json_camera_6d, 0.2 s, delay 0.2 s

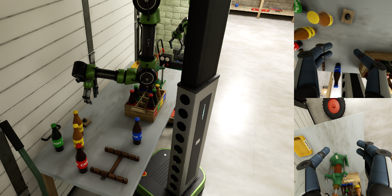R 250 -428 2055, -2 83 56, 88 28 -38, 68, tips 0 -43 145, 12 42 147, -12 42 147. L -323 3 1411, -1 82 57, 34 -53 78, 53, tips 0 36 146, 12 -34 146, -12 -35 146. Base. Camera 1040, 2 -83 -56
{"right": {"position": [0.250, -0.428, 2.055], "rotation": [0.476, -0.486, 0.733, 0.879, 0.282, -0.384], "gripper": 0.068, "thumb": [0.000, -0.043, 0.145], "index": [0.012, 0.042, 0.147], "middle": [-0.012, 0.042, 0.147]}, "left": {"position": [-0.323, 0.003, 1.411], "rotation": [-0.941, -0.201, 0.273, 0.339, -0.530, 0.777], "gripper": 0.053, "thumb": [0.000, 0.036, 0.146], "index": [0.012, -0.034, 0.146], "middle": [-0.012, -0.035, 0.146]}, "base": [0.000, 0.000, 0.000]}

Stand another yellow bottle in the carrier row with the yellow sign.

{"right": {"position": [0.250, -0.428, 2.054], "rotation": [0.476, -0.486, 0.733, 0.879, 0.282, -0.384], "gripper": 0.068, "thumb": [0.000, -0.043, 0.145], "index": [0.012, 0.042, 0.147], "middle": [-0.012, 0.042, 0.147]}, "left": {"position": [-0.409, 0.040, 1.371], "rotation": [-0.991, -0.092, 0.102, 0.136, -0.554, 0.822], "gripper": 0.053, "thumb": [0.000, 0.036, 0.146], "index": [0.012, -0.035, 0.146], "middle": [-0.012, -0.035, 0.146]}, "base": [0.000, 0.000, 0.000]}
